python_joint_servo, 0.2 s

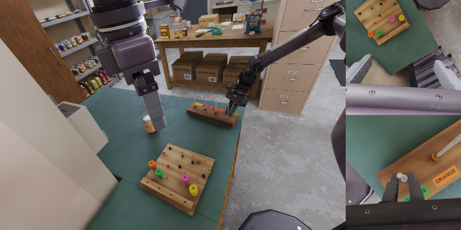R joints 86 95 -121 101 -33 14 -131, 400 -426 69, 34 36 -87, 73 -68 0, 17. L joints 159 1 -147 82 -53 75 -155, 504 86 513, 0 0 -100, -71 71 0, 110. Torso joints 833. Base. Camera 348 277 677, 38 -66 -64, -91 -37 -17
right.servo_j([1.498, 1.650, -2.105, 1.767, -0.579, 0.242, -2.283])
right.gripper.move(0.017)
left.servo_j([2.778, 0.014, -2.557, 1.430, -0.917, 1.309, -2.705])
left.gripper.move(0.110)
torso.move(0.833)
base.move(0.000, 0.000, 0.000)

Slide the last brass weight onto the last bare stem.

right.servo_j([1.524, 1.727, -2.026, 1.813, -0.695, 0.250, -2.307])
right.gripper.move(0.026)
left.servo_j([2.779, 0.016, -2.556, 1.433, -0.918, 1.308, -2.704])
